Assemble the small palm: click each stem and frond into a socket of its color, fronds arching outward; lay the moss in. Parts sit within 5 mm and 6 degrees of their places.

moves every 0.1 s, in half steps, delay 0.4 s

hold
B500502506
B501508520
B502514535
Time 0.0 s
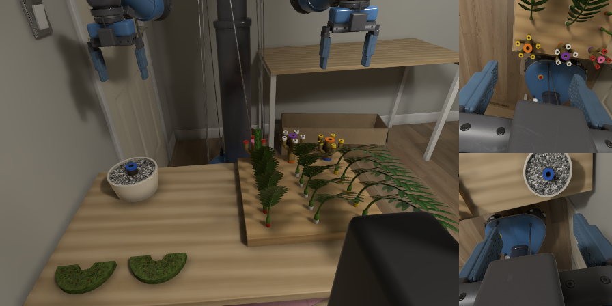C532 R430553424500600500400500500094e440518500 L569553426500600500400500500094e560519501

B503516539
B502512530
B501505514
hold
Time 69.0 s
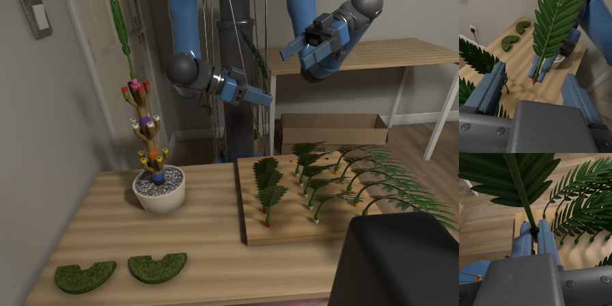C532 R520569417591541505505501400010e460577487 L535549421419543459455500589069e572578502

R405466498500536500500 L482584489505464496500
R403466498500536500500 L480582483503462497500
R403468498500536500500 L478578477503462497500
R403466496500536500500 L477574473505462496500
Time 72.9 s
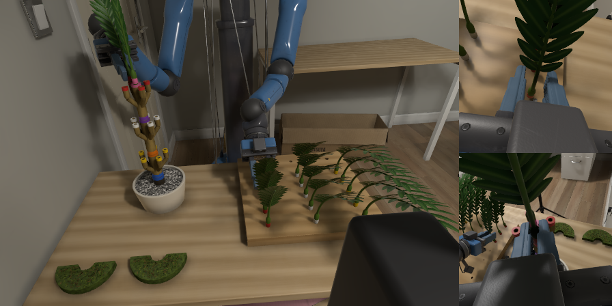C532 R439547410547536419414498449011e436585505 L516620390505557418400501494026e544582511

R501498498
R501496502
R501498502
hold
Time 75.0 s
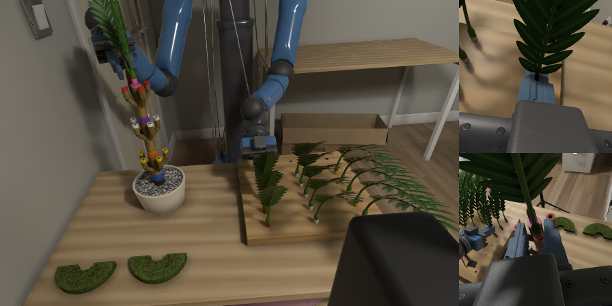C532 R438546412547541422414500448022e434583502 L516617390505555416400500494004e544584513

R552578532500464500500 L472472513500528500500
R557582531500462500500 L467474516500534500500
R559582530500462500500 L463476517500536500500
R558576526500464500500 L462476518500536500500
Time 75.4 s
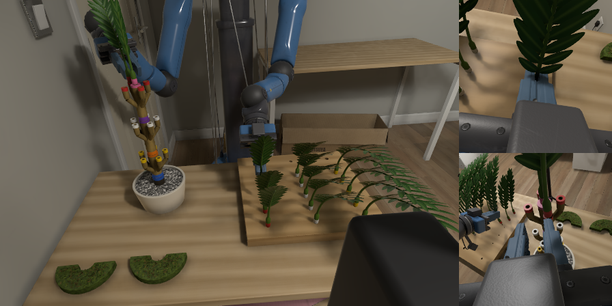C532 R439550420555541428421500439022e433585507 L513608391500555416400500500004e545584513

R553558515500470500500 L462476520500536500500
R544538506500478500500 L462478520500536500500
R528518502500488500500 L462478520500536500500
L465476521500538500500
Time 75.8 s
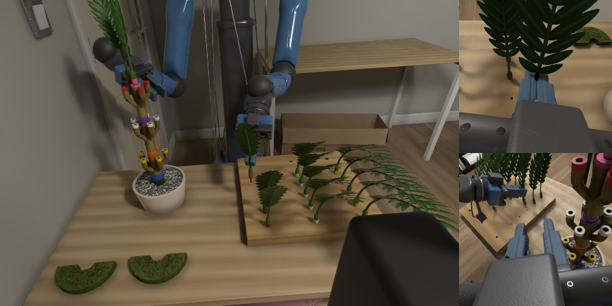C532 R452568427574541446441500419022e439590515 L506602395479555419403500525004e547585515

R500500500 L465474521500538500500
L463476522501536502500
L463476524501536502500
L465476523500536500500
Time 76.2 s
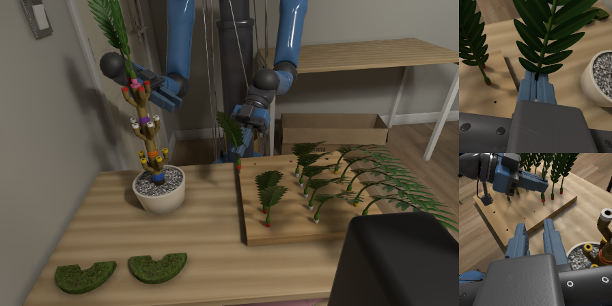C532 R460576428581540457453500412022e442591517 L498597399458555428414500551004e548585515

L467476523500536500500
L465476523500538500500
L465474523500538500500
L468474524502536499500
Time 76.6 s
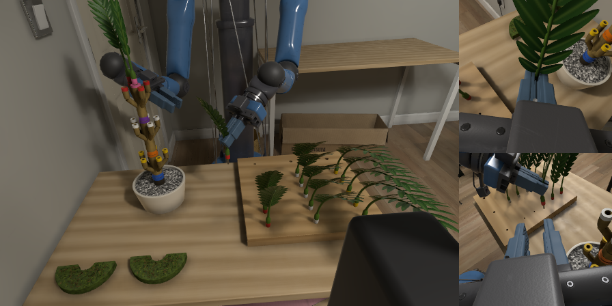C532 R460576428580540456452500412022e442591517 L490592404439555442431500573004e549584511

L468476524502536499500
L468476524500536500500
L468476524500536500500
L468476524500536500500
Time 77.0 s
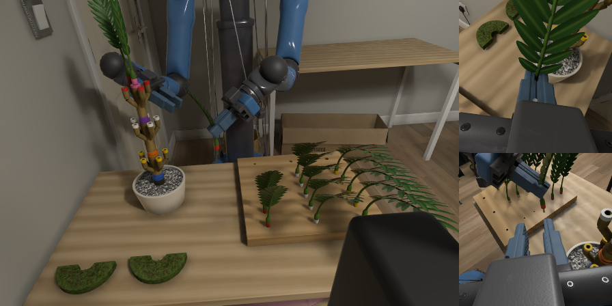C532 R460576428580540456452500412022e442591517 L482586409426555462454500589004e548580505

L468476526500536500500
L470476526500536500500
L472476525500536500500
L472476525500536500500
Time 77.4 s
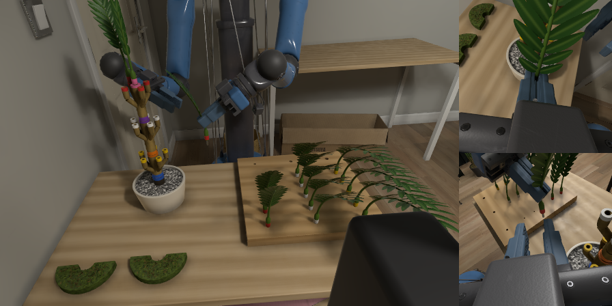C532 R460576428580540456452500412022e442591517 L475581414418555484480500598004e545574498

L472476523500536500500
L473478523500534500500
L479482519500526500500
L487486512500518500500
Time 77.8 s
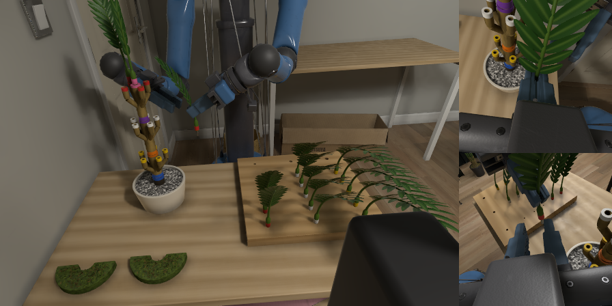C532 R460576428580540456452500412022e442591517 L468576420417555507508500600004e542566490

L494492508500510500500
hold
hold
hold
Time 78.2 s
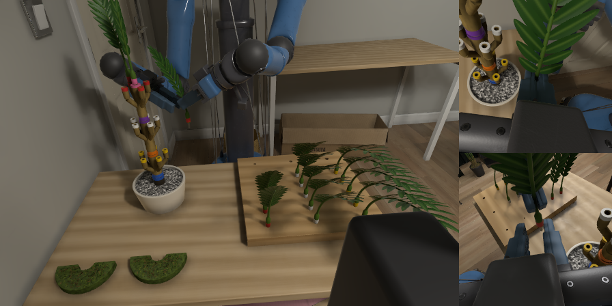C532 R460576428580540456452500412022e442591517 L463572424420555525530500595004e537556484

R512508492
R526516484
R530516482
R526514484501500502500
R521512487 L500498500
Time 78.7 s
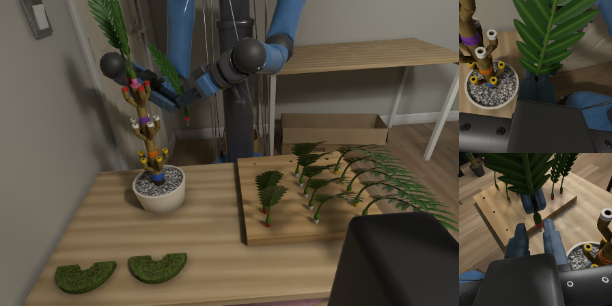C532 R460576428580540456452500412022e442591517 L463571425421555528533500594004e536554483

R517508493
R510504497
hold
hold
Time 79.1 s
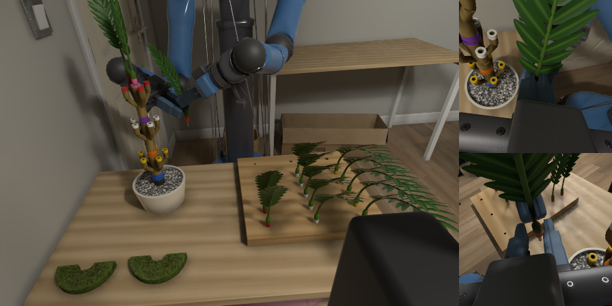C532 R465579425580541457452500412022e445591516 L463571425421555528533500594004e536554483

R500500500500500500478
hold
hold
hold
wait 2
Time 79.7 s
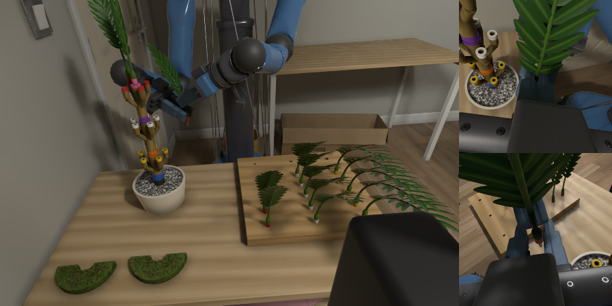C532 R468580423580541457452500412022e445591516 L463571425421555528533500594004e536554483

L500500500500500500514
hold
hold
hold
L502496499500500500540
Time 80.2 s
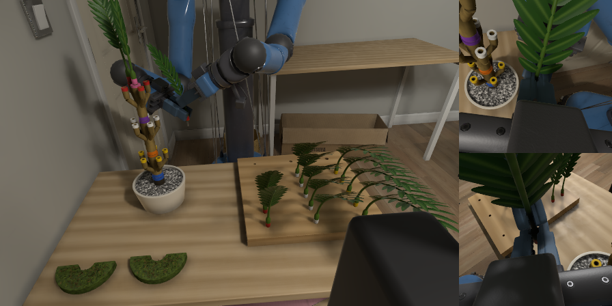C532 R468580423580541456452500412010e445591516 L463571425421555528533500594004e536554483

L515484495501500502540
L531470491501500502540
L536456487502500506529
L534444488503500510500
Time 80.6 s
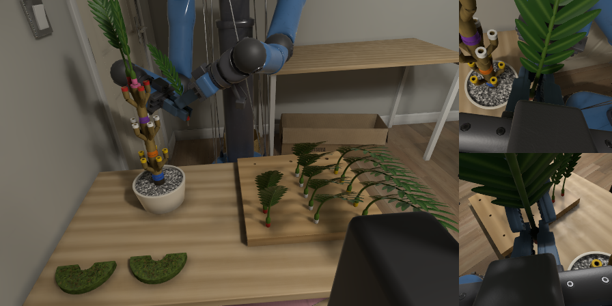C532 R468580423580541457452500412010e445591516 L463571425421555528533500594018e536554483

L531432491504500513500
L527424492505502515500
L521432494504502513500
L517448495505500511500
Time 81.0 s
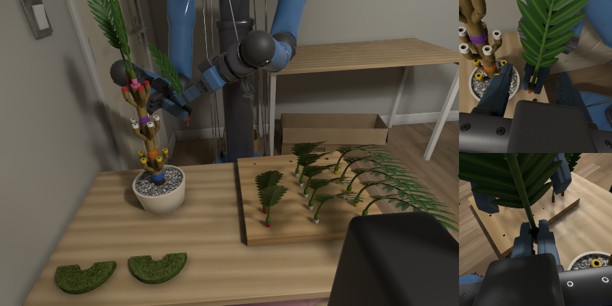C532 R468580423580541457452500412010e445591516 L468565423420553528533500594062e539552481

L510470497
hold
hold
hold
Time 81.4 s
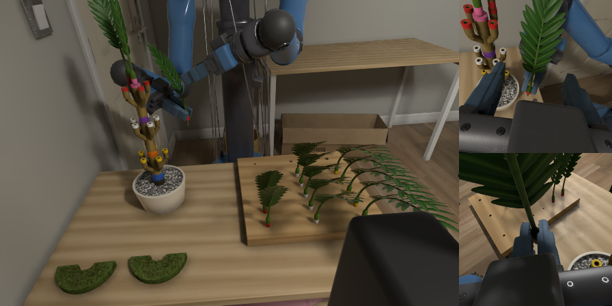C532 R468580423580541457452500412010e445591516 L474550421415544530533500594076e543549477

R497490497500508500500 L508510500500492500500
R496482493500518500500 L521522500499480498500
R495476489500528500500 L532532501499472498500
R494470487500534500500 L538538501499468498460
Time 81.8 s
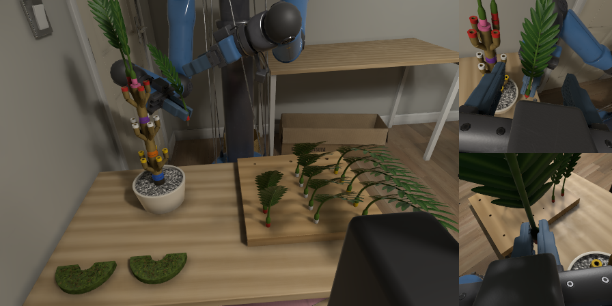C532 R468580423580541457452500412010e445591516 L475547421414541530533500594076e544547477

R492468488500538500500 L539542498499464496460
R492468488498538501500 L539542498499464496460
R490470486498538501500 L539542498499464496500
R490470488500536500500 L539542498501464496460
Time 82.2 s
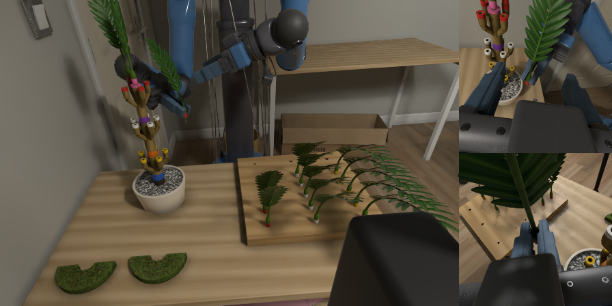C532 R466576421572541445439500421010e446592519 L480552420411542516518499598076e547557482

R490470488500536500500 L542542500501464498472
R490470488500538500500 L542542500501464498500
R488468489500538500500 L542544500501464496500
R487468491500536500500 L544542499501464496500
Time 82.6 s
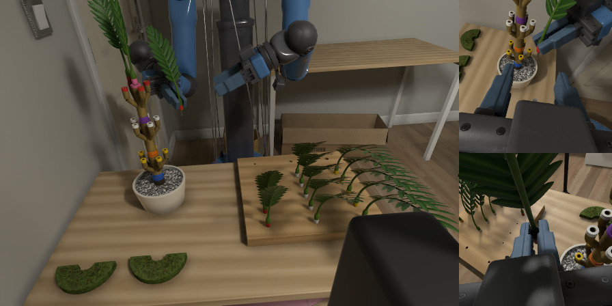C532 R464570418553541426419500441010e450593523 L489561420411545491490500599047e552571493

R485466492500536500500 L544542499501464498500
R485466492502538501500 L544542499501464498500
R485466492502538501500 L544544501503464495500
R483468493500536500500 L544542501503464497500
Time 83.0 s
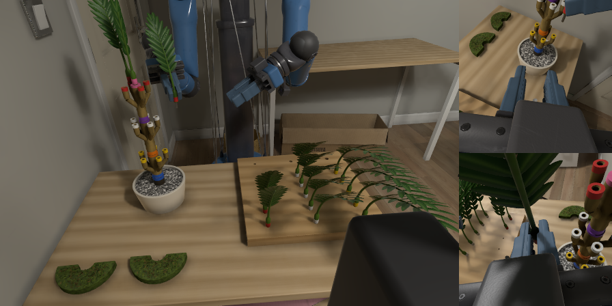C532 R462563416530542414406500466010e452594524 L498571420418547467463500593026e556582506

R482468495500536500500 L544542501501464498500
R484468496500538500500 L544544501501464498500
R486470496500538500500 L545542503503464497500
R487472498502538501500 L547542502503464497500
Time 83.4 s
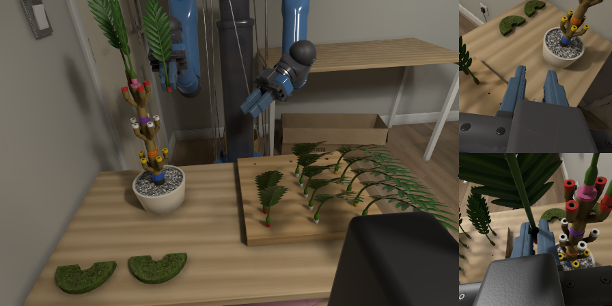C532 R459556414505543410400500494010e455593519 L508581420432550447439500579026e558589519

R487474498502538501500 L547542502503464497500
R489478497500536500500 L547544504503464497500
R489480499500536500500 L547542504504464499500
R492482500500538500500 L547542504504464499500
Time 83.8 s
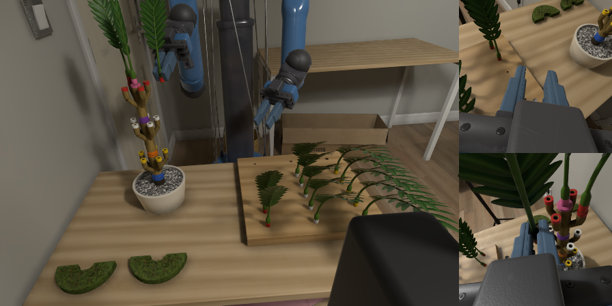C532 R455549413480543412403500522010e459590511 L518590420449552431419500559026e559593531

R496484499498538501500 L547542504504462499500
R496486499499538502500 L548544506504462499500
R496488501501536502500 L546542507504464499500
R496490501500536500500 L544540506504466499500
